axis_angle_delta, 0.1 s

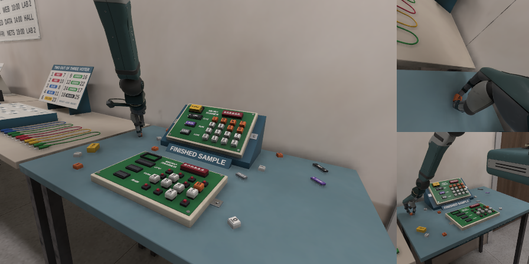R 613 377 16, 6 -7 -100, 76 65 0, 6, tips 15 31 125, 15 60 126, 6 44 73. Base. Camera 63 -249 272, 82 50 -29, 53 -85 5

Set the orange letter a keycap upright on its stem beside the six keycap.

position: 0.0 -0.1 -0.1; rotation: 0.46 0.27 -0.85 2.9; gripper: 0.4; thumb: 0.0 0.1 -0.1; index: 0.0 -0.2 0.0; middle: 0.0 0.0 0.0
base: 0.0 0.0 0.0
